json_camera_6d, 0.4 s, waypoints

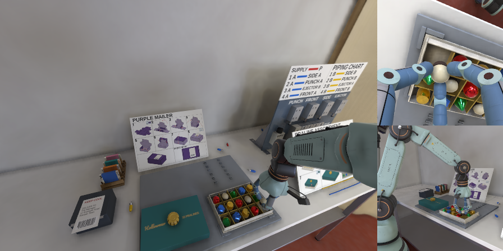R 301 298 533, -1 86 51, -99 5 -11, 22, tips 0 -19 146, 16 9 147, -16 9 146. Base. Camera 1460, 0 -86 -51
{"arm": {"position": [0.301, 0.298, 0.533], "rotation": [0.122, 0.503, -0.855, -0.992, 0.052, -0.111], "gripper": 0.022, "thumb": [0.000, -0.019, 0.146], "index": [0.016, 0.009, 0.147], "middle": [-0.016, 0.009, 0.146]}, "base": [0.000, 0.000, 0.000]}

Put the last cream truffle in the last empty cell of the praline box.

{"arm": {"position": [0.309, 0.313, 0.541], "rotation": [0.122, 0.501, -0.857, -0.992, 0.060, -0.107], "gripper": 0.007, "thumb": [0.000, -0.014, 0.145], "index": [0.011, 0.006, 0.145], "middle": [-0.012, 0.007, 0.145]}, "base": [0.000, 0.000, 0.000]}
